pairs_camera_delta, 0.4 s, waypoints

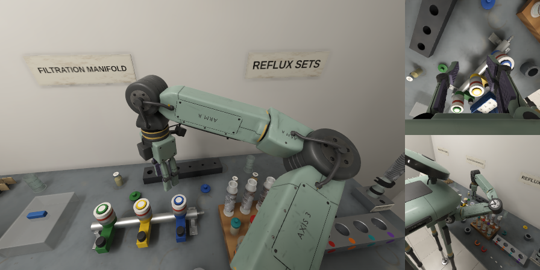R -112 121 458, 0 83 55, 71 39 -59, 53. Base. Camera 1354, 0 -83 -55

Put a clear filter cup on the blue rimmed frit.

position x=+135 y=-30 z=+67 rotation rx=+0.1 ry=+0.2 rz=-0.3 | base forward=+0 left=+0 turn_left=+0.0
